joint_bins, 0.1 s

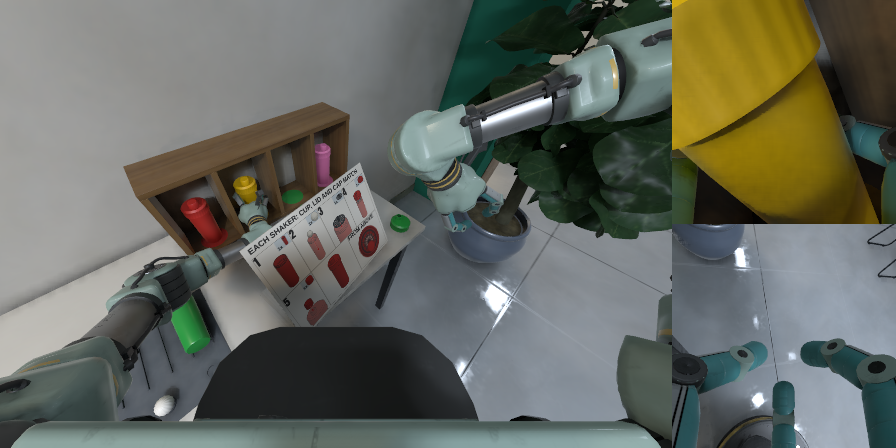R joints 123 27 -124 121 142 -132 -58, 435 -286 1110, 12 -70 -71, -99 -15 -1, 30, tips 0 -23 147, 20 11 147, -20 11 147. L joints 49 27 -76 64 123 78 1, 731 331 889, 88 47 -8, 48 -88 4, 43, tips 0 34 146, 22 -14 145, -23 -16 145. Torso joints 412. Base. Head 0 48. Camera 106 1 1445, 67 0 -75, 0 -100 0

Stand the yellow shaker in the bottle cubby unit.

128 128 128 128 128 128 128 54 128 128 128 128 128 128 128 128 128 128 128 128 128 128 128 128 51 128 128 128 128 128 128 128 128 128 128 128 128 128 128 128
